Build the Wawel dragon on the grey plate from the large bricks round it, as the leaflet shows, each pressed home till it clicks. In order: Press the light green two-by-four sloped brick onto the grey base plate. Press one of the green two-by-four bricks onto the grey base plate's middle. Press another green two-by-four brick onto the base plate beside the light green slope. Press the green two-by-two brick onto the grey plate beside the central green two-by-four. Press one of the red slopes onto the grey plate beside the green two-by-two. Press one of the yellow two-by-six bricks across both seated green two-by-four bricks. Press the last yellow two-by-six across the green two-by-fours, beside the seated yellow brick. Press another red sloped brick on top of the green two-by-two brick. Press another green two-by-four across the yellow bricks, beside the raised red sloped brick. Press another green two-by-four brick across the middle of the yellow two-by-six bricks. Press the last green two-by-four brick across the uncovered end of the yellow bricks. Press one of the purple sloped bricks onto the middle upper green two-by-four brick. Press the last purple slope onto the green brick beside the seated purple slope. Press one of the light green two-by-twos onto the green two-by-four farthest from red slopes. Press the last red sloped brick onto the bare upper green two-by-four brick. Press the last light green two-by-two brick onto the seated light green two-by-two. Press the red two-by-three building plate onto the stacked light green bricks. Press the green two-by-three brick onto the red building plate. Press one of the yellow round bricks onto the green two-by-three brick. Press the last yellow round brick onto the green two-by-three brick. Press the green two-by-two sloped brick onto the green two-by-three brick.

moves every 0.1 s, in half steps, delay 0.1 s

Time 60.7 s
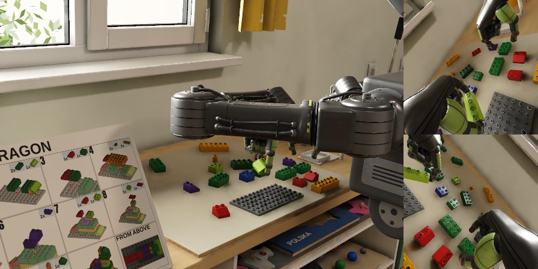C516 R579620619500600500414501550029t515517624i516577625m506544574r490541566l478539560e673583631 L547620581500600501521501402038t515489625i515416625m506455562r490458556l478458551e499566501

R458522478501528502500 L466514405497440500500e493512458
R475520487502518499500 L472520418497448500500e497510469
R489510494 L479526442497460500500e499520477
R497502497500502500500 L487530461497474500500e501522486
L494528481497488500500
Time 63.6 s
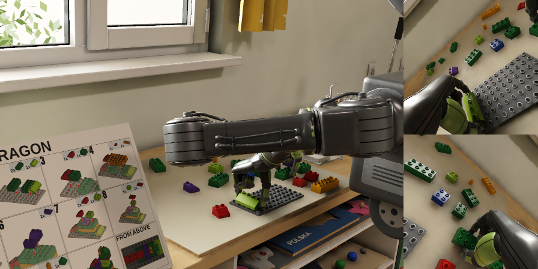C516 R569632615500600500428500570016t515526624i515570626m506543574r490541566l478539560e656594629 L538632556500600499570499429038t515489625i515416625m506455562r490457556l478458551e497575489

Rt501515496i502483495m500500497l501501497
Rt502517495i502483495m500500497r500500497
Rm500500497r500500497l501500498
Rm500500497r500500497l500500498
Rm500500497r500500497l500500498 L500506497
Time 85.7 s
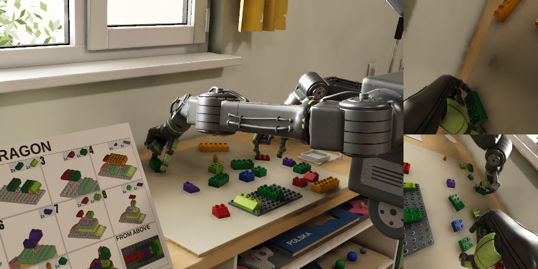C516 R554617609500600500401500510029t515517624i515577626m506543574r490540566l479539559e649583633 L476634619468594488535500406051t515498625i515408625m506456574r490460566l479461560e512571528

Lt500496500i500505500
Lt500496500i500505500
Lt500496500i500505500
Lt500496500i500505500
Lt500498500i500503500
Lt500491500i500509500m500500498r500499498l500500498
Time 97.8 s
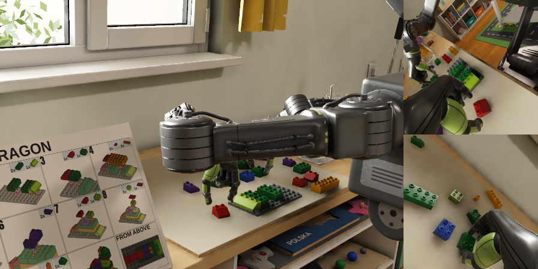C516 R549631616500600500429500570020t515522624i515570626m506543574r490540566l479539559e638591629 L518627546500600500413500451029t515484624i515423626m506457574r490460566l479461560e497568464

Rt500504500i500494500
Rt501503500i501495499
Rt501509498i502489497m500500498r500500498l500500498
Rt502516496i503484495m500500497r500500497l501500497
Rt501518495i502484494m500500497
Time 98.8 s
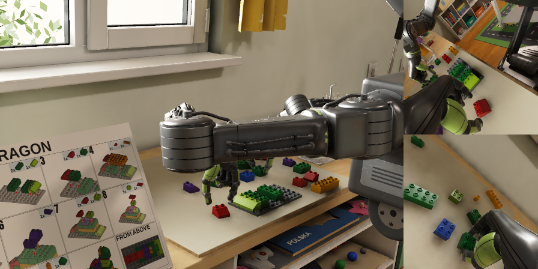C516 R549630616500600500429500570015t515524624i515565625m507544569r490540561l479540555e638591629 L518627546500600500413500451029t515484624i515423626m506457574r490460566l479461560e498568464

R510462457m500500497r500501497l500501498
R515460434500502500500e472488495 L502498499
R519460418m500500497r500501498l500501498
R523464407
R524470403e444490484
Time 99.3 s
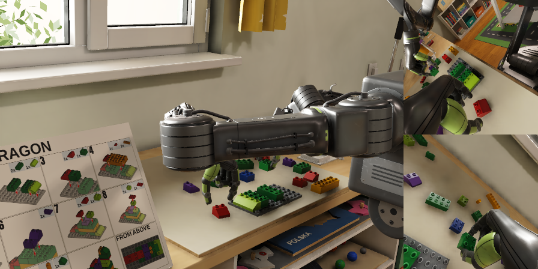C516 R552621600500600500429500571015t515524624i515565625m507544565r490541557l478541552e632589628 L518627545500600500413500451029t515484624i515423626m506457574r490460566l479461560e498567464

R521476411m500501498r500501499e441468490
R519486423e444458490
R514502443e458466491
R511512461r499502499e474476494
R507518481e489484499
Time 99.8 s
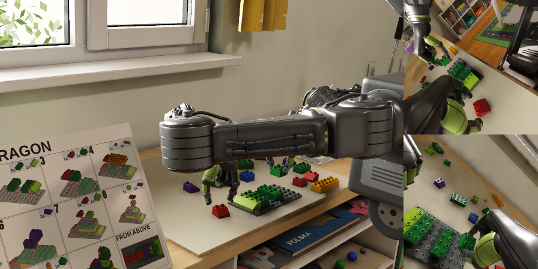C516 R557618580500600501429500571016t515524624i515565625m507545562r490542556l478541551e618583625 L518628545500600500413500451029t515484624i515423626m506457574r490460566l479461560e498567464

R505518493e497492500
R503514500500500500500e500490503
R501508502e500488503
Re500492503
hold
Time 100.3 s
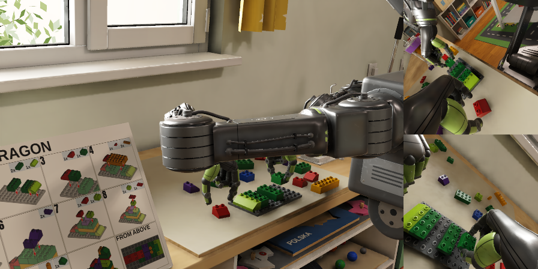C516 R557622578500600500429500571016t515524624i515565625m507545562r490543556l478541551e617579625 L518628545500600500413500451029t515484624i515423626m506457574r490460566l479461560e497567464

hold
hold
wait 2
R501504502 L506500498
R500510503498498501500 L510504497
R500516503 L510514497500502500500
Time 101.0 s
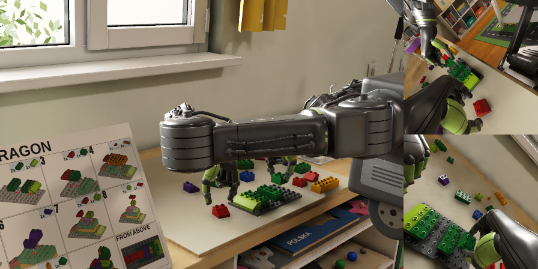C516 R557623579500600500429500571016t515524624i515565625m507545562r490543556l478541551e617579625 L518628545500600500413500451029t515484624i515423626m506457574r490460566l479461560e498568463

R501520502 L506522498
R502520499 L503524500
R502516499 L501520502
R502512499500500500500 L503512500
R502510499
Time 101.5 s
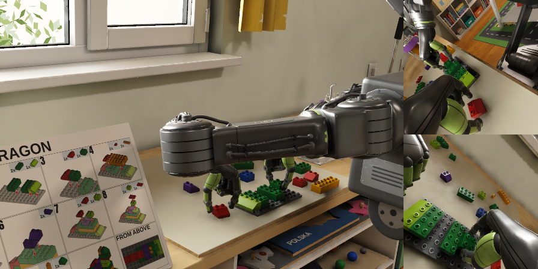C516 R557628579500600500429500570016t515524624i515565625m507545562r490543556l478541551e618582625 L519633545500600500413500451029t515484624i515423626m506457574r490460566l479461560e498570464

R502508499
R503506500
R503506500
R503506500
hold
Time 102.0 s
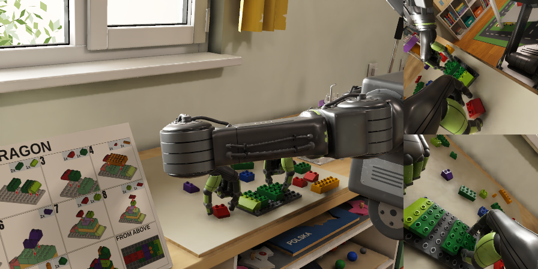C516 R557630579500600500429500570015t515525624i515565625m507545562r490543556l478541551e619583625 L519634545500600500413500451029t515484624i515423626m506457574r490460566l479461560e498570464

L500498500
R503502500
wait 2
Rt500509498i501491498
R503498500t500501500i500499500
R503490500t500498500i500502500
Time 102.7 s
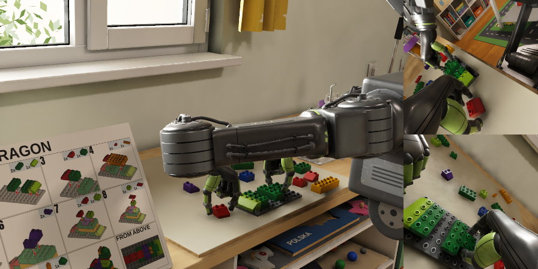C516 R556630579500600500429500570016t515524624i515566625m507545562r490543556l478541551e619583625 L519634545500600500413500451029t515484624i515423626m506457574r490460566l479461560e498570464

R503478500499500498500t500496500i500504500
R504466499493500495500t500491500i500510500m500499503r500499502l500499502
R508464493489500491500i500510500m500499507r501496503l501497503e497476505
R523472480487500485500t500496500i500507500m500499509r500499505l501498505e491472502
R534482466486500483500r500499503e489470502
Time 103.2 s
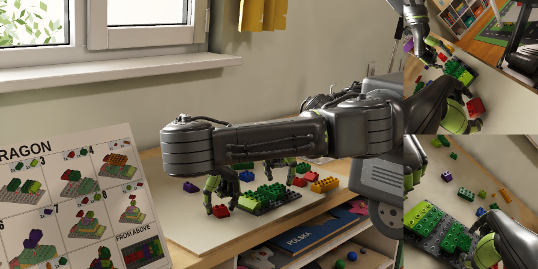C516 R559623577507599493429510570030t515515624i515577625m507543569r490540559l479539554e618579625 L519634545500600500413500451029t515484624i515423626m506457574r490460566l479461560e498570464

R526500475490500488500t500501500m499500505r500501505e493482501
R511516491l500500502
R503524500
R503526500r500500502l500500502
R504528499m500500501
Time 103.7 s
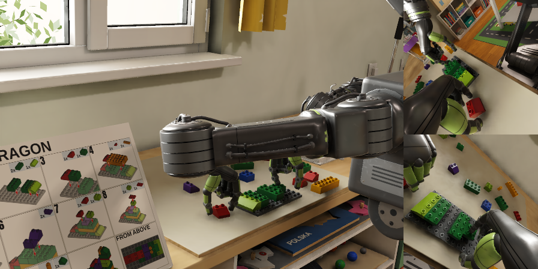C516 R562625573512599489430516569029t515516624i515576625m506543574r490541564l478539557e617577625 L519634545500600500413500451029t515484624i515423626m506457574r490460566l479461560e498570464

R504530499l501500502
Rr500499501
Ri501505502
R509514495i501506502r500499501
R510502494i501507502
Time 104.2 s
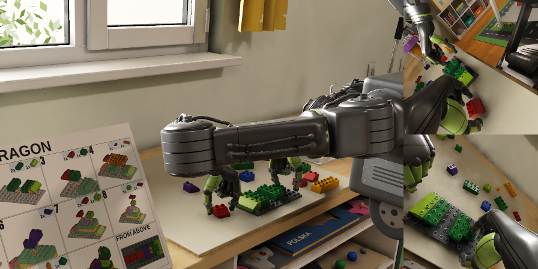C516 R561626574509599490430513570027t515516624i514573624m506543574r490540566l479539560e617579625 L519634545500600500413500451029t515484624i515423626m506457574r490460566l479461560e498570464

R509488495i501507502
R506476498
R502478499i500501500
Ri500497499
R503496500
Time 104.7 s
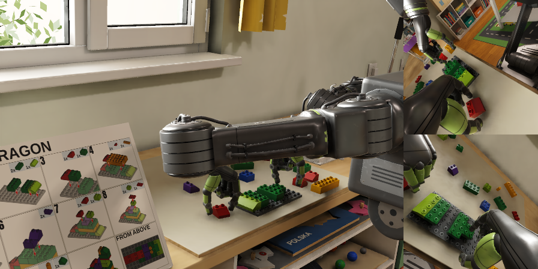C516 R562623573512599488430517569031t515516624i515580626m506543574r490540566l479539560e616577625 L519634545500600500413500451029t515484624i515423626m506457574r490460566l479461560e498570464

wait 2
Ri499499500
Lt500494500i500505500
L503500500
Li500505500
L503498500t500496500i500505500
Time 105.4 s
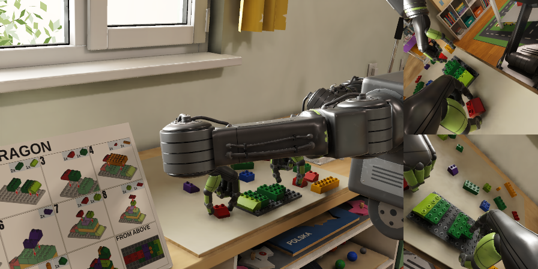C516 R562623573512599488430517569029t515516624i515577626m506543574r490540566l479539560e616577625 L519634545500600500413500451022t515479624i515427626m506457574r490460566l479461560e498570464

L503496500i500505500
Lt500497500i500506500
Lt500497500i500506500
Lt499500500i500502499
Lt500493499i501507498m500500499r500500499l500500499
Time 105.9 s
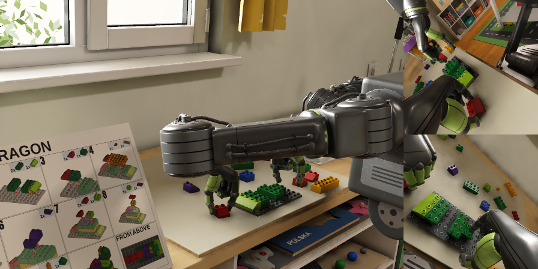C516 R562623573512599488430517569029t515516624i515577626m506543574r490540566l479539560e616577625 L519634545500600500413500451017t515476624i515432626m506457574r490460566l479461560e498570464

Lt501486497i502513496m500500497r500500497l500500497
Lt502482495i502516495l501500497
Lm500500497r500500497
Lt502483495i502517495m500500497r500500497l501499497
R498494507498502501500 L503490500t501483496m500500497
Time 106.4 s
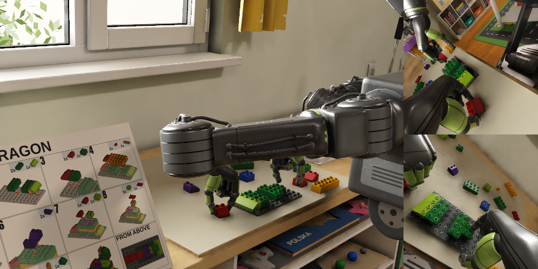C516 R562623573512599488430517569029t515516624i515577626m506543574r490540566l479539560e616577625 L519634545500600500413500451015t515475624i516434625m506456571r490460563l479461557e498570464

R493488519500504503500 L503478500500498500500m500500497r500500497
R486486541502508506500e519484513 L511466506500488500500m500500497r500500497l500500498
R475488563502512509500e530486516 L524460519500474500500
R467492584502516509500e538492520 L539462530498458501500m500500497r500499497l500500498
R458496602502520511500e538496517 L551466541498442501500
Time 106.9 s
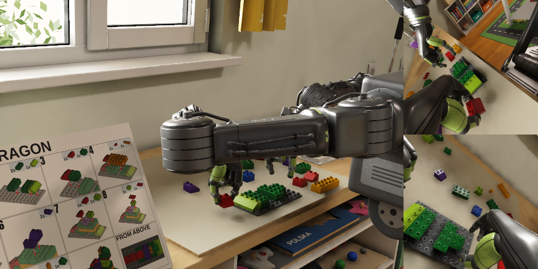C516 R557620583507599488434514574029t515516624i515577626m506543574r490540566l479539560e621574628 L522627548500600500420500440015t515475624i516434625m506456566r490460559l479460553e498568463

R454498606503520513500e534496515 L555472545501434502500
R458498599503520513500e523498509 L553476544503436500500m500499498r500499499l500499499
R462500591502518511500e519500507 L552480539502440499500
R462500588500518513500e515502505 L552484539500440497500e494514545
R462502588500518513500e510504502 L552486542502438499500t502483495r499499499l500499499e494536563
